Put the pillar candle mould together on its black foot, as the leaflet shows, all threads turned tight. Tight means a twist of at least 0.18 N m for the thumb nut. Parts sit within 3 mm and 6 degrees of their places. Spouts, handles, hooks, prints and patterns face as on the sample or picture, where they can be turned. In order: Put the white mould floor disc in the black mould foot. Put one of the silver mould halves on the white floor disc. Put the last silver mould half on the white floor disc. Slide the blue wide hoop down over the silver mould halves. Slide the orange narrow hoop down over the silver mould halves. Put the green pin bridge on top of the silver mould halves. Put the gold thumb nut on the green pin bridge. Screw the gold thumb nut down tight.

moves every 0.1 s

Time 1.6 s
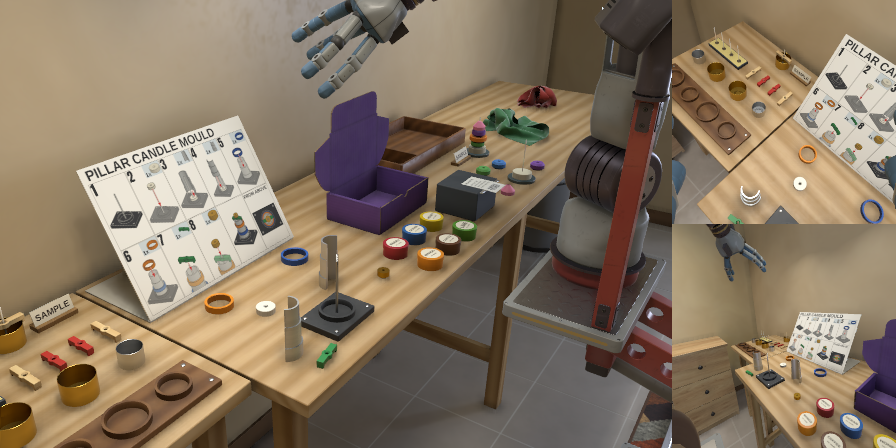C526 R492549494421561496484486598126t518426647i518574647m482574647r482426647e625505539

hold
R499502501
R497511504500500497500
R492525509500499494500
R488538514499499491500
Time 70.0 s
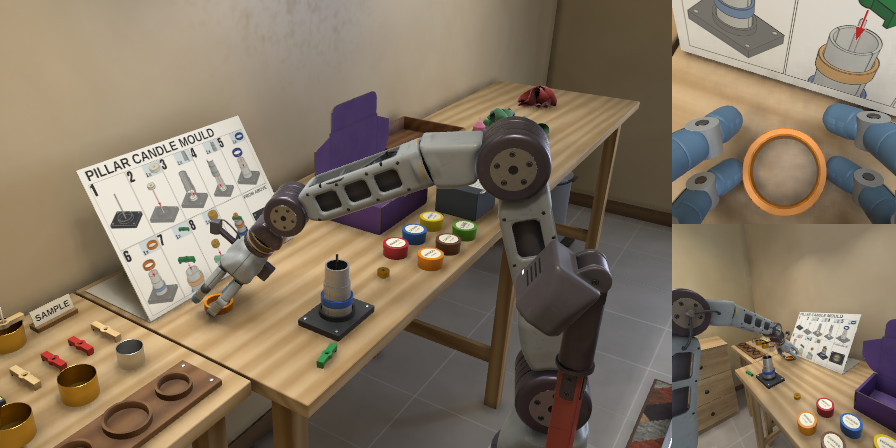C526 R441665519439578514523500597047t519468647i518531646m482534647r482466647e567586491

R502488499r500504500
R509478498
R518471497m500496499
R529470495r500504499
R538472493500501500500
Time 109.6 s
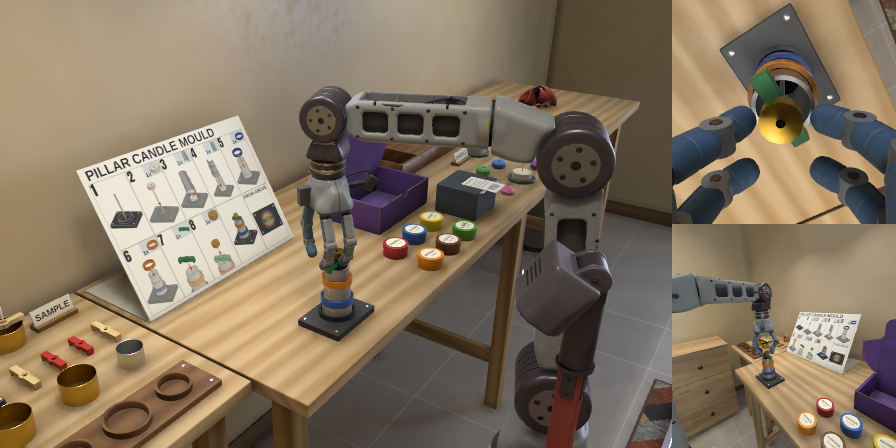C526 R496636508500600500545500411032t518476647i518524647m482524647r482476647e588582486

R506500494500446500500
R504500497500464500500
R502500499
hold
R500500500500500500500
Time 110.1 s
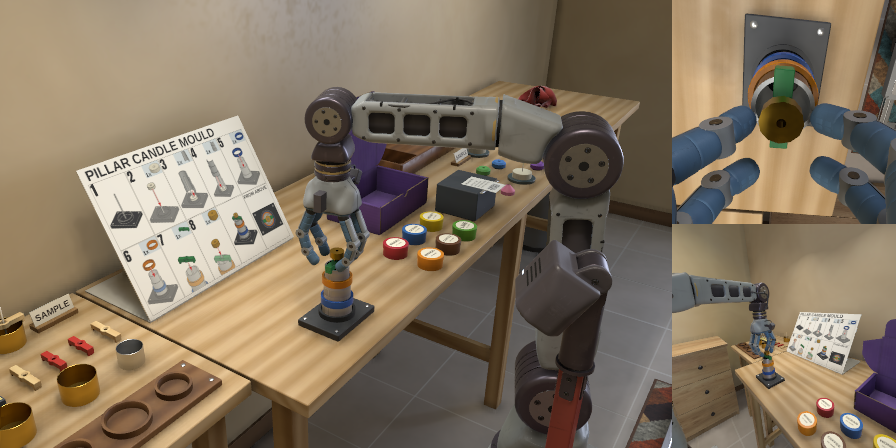C526 R498636506500600500589500455032t518476647i518524647m482524647r482476647e590582485

hold
Rt500502500i500498500m500498500r500502500
R500500500500501500500t500505500i500495500m500495500r500505500
R500500500500502500500t500505500i500495500m500495500r500505500
R499500500500502500500t500505500i500495500m500495500r500505500
R499500500500503500500t500503499i500496499m500496499r500504499
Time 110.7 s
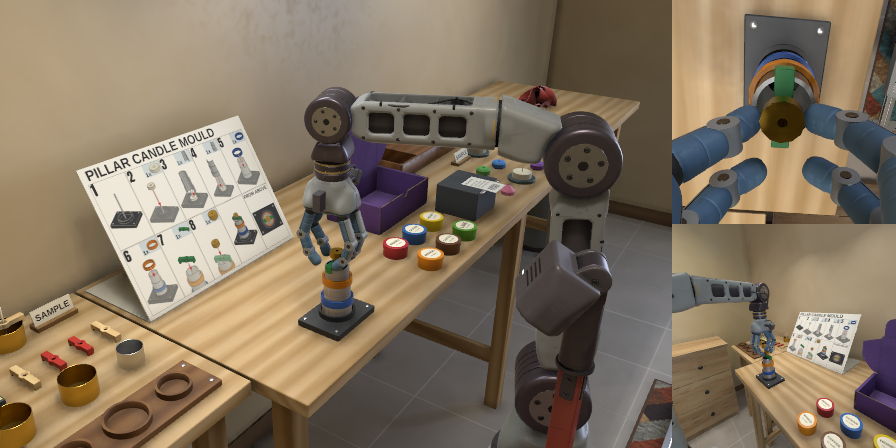C526 R498636506500600500589500454023t518480647i518520647m482519647r482481647e590582485

R499500500500507500500t500515494i500478491m500479491r500521491
R499500501500513500500t500527486i500462478m500465479r500536479
R497500503500523500500t500530484i500460475m500466478r500534478
R496500504500534500500t500529485i500462478m500476486r500524486
R496499505500545500500t500527488i500464481m500479489r500521489
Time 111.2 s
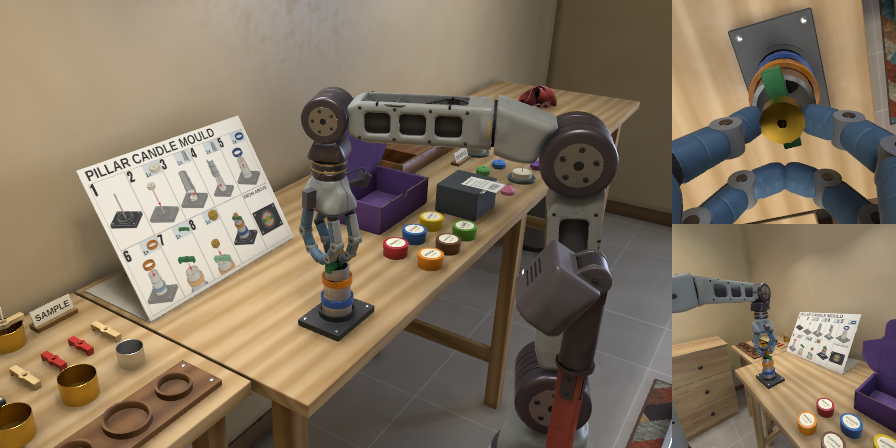C526 R497636507500600500562500421019t518482646i518517646m482505641r482495641e588582486

R497499507500552500500t500525488i500466482m500480490r500520490
R498499508499556500500t500524489i500467483m500482490r500518490
R500499508499557500500t500522491i500471486m500484492r500516492
R502500508500557500500t501520491i500473487m500487493r500513493
R503500508500556499500t501519492i500475489m500489494r500511494
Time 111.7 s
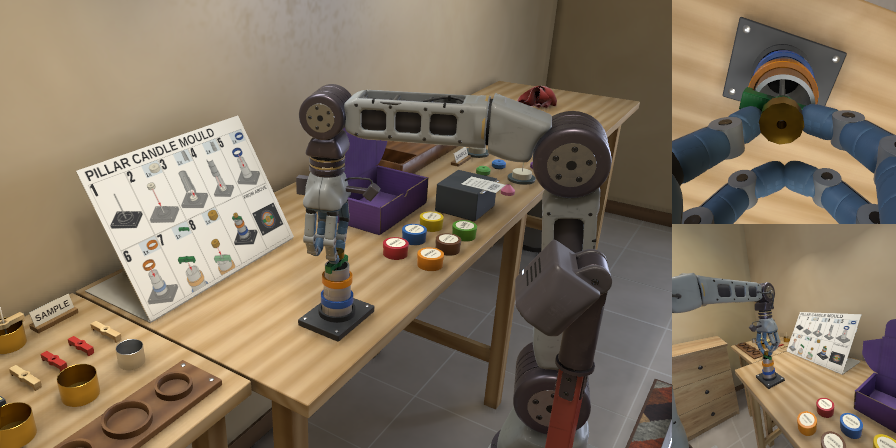C526 R496636511499600500475500403019t518482646i518517646m482505642r482495642e587582487

R505499507499556500500t501518493i500478490m500490495r500509495
R506500506499557500500t500517494i500479491m500492496r500508496
R508500504500557500500t500516494
R508499502500557499500i500480492m500493497r500507497
R509499500500557500500t500515494i500481492m500494497
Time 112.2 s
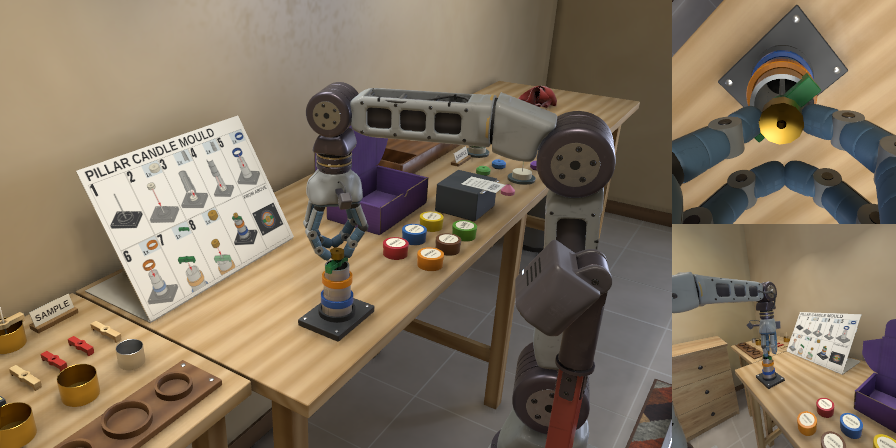C526 R499636514500600500402500483020t518481647i518517646m482506642r482494642e588582486

R509500499499556500500i500482493m500494498r500506498
R508500497499556500500t501514495i500483493m500495498r500505498
R507499495499557500500m500496498
R506499493500557500500t501513495i500484494m500496498r500504498
R505500492500556500500t500512496i499485495m500497499r500503499
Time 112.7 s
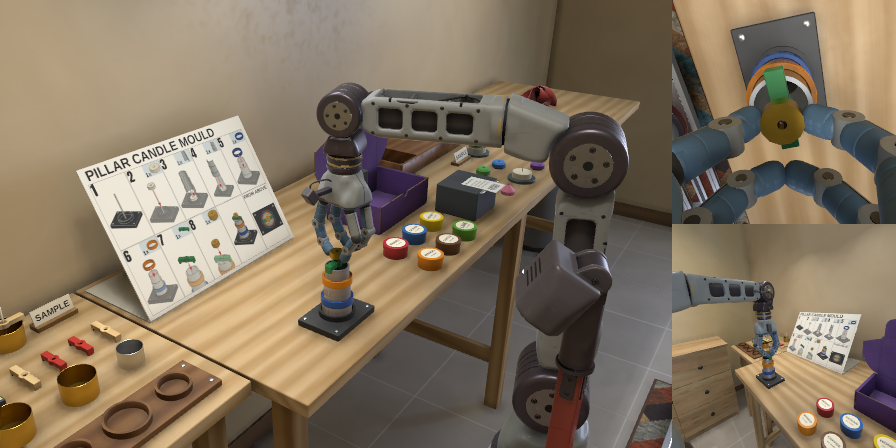C526 R503636513500600500435500576020t518482647i518518646m482506642r482494643e593582485

R503500491500556500500r500502499
R502499491500557501500i499485495m500498499
R500500490500557501500t501510496i499486495m500499499r500501499
R498500490499556500500t501509497i499488496m500501500r500499500
R496500491499556500500t501508498i499488496
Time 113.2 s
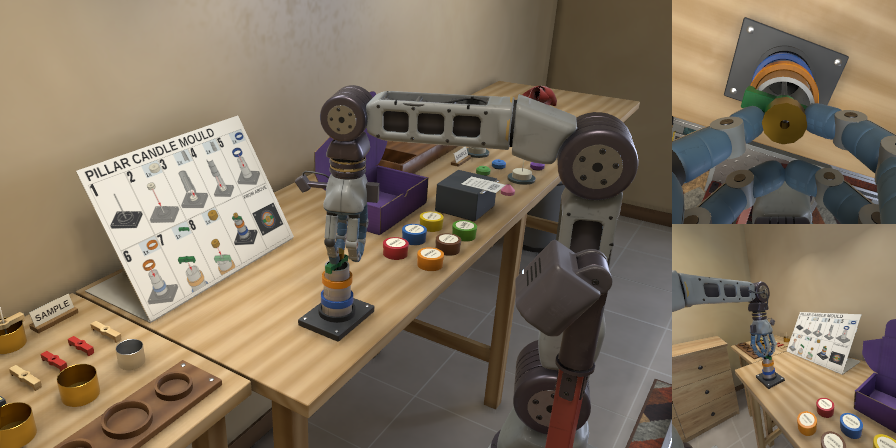C526 R505636509500600500522500598021t518482647i518519647m482507643r482493643e595582484

R494500492500556500500t501508497i499487495
R493500493500556500500i499486495m500499500r500501500
R492500495500556501500t500507497i499487495m500500501r500501500
R491499496500557501500i499487495
R490499498500554500500
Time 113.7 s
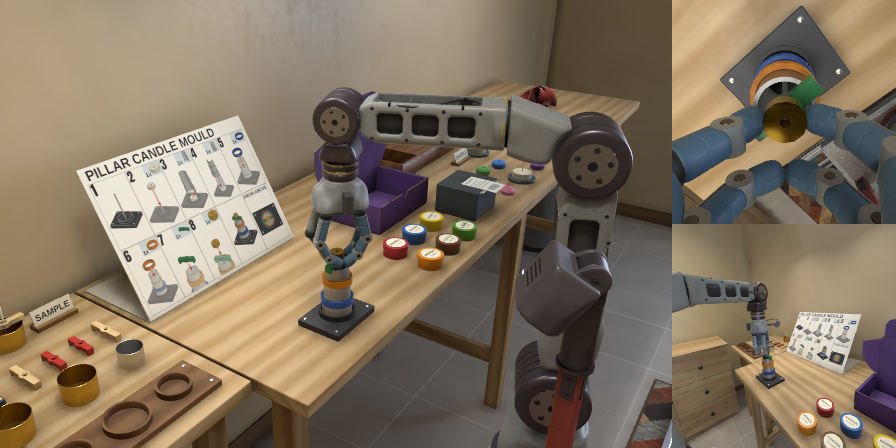C526 R501636505500600500598500521021t518483647i518519647m482508644r482493643e593582485

R493500499499536500500
hold
hold
Rt501507497i499485495m500498498
Rt500506498i499488497m500498499
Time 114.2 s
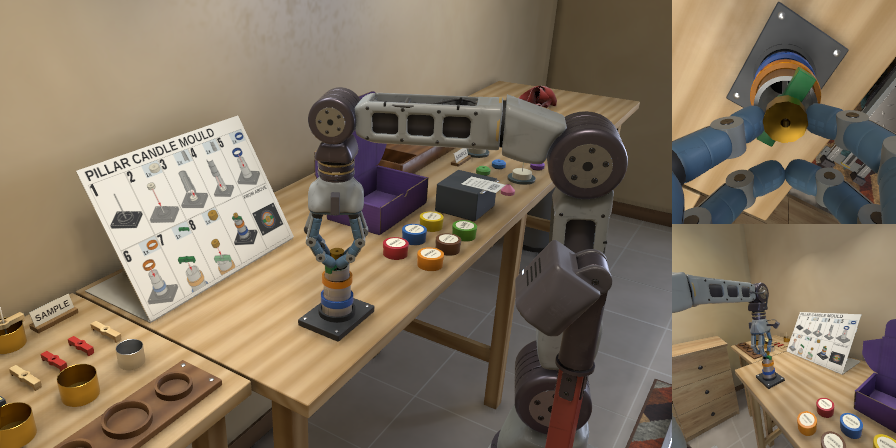C526 R500636505500600499600500499021t518483646i518520647m482507643r482493643e591582485

Rt500502499i500495499m500499500
R500499500501498500500t499500500i500501500m500501501r500499500
R500500500501497500500t500499500m500502501
R500500500500496500500t500499500r500499500
R501500500500493500500t500499500i500500499m500502500r500498500
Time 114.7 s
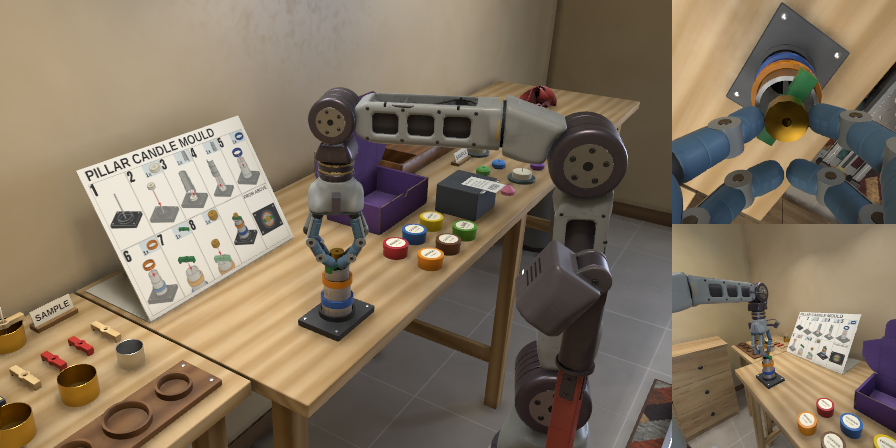C526 R500636505500600500600500503024t518482647i518522647m482509644r482492643e591582485

R502500500500488500500t500497500i500502500m500504500r500497500
R504500500500477500500t500494500i500506500m500510501r500490502
R505500501500465500500m500512502r500488503
R506500503500455500500i500503500m500511502r500489503
R507500505500448500500i500499499r500493501
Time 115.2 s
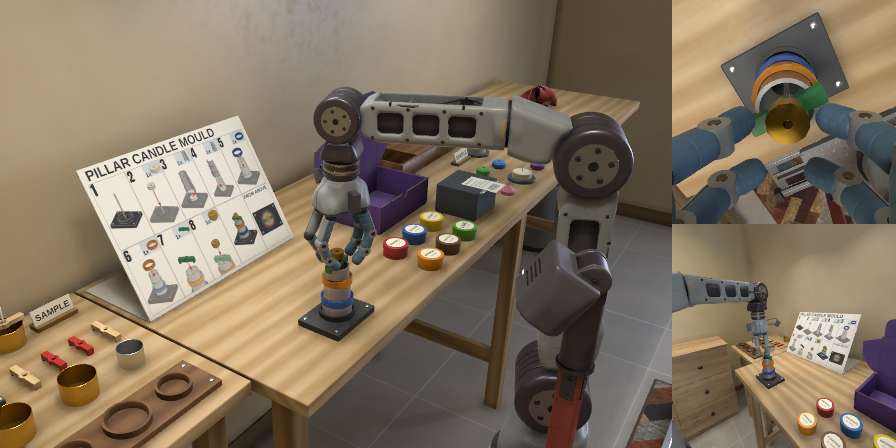C526 R502636506500600500581500559036t518476647i518527647m482521646r482479646e593582485

R506500506500444500500i500497500m500504501r500496501
R505500507500443500500i500498500
R503500508500443500500r500498500
R502500508500443501500r500499500
R500500509500443500500
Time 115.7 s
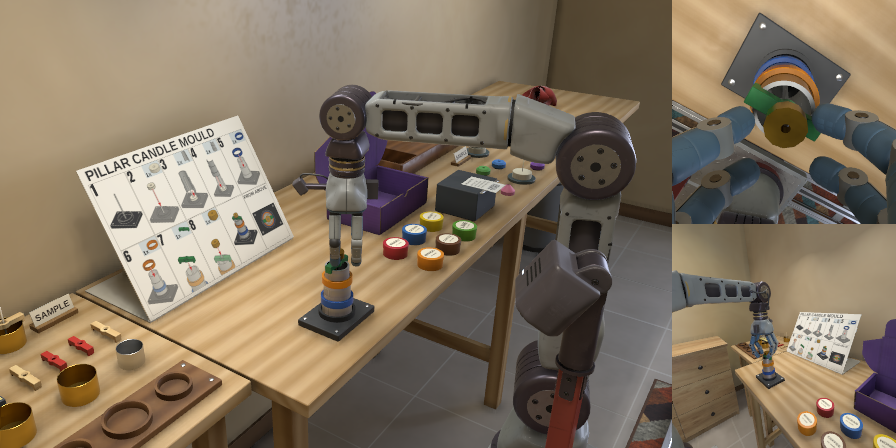C526 R504636510499600499490500599033t518475647i518525647m482524647r482476646e595582484

R499500509500443500500
R496500508500443500500
R495500507501444501500
R493501505501444500500
R492500504500443500500
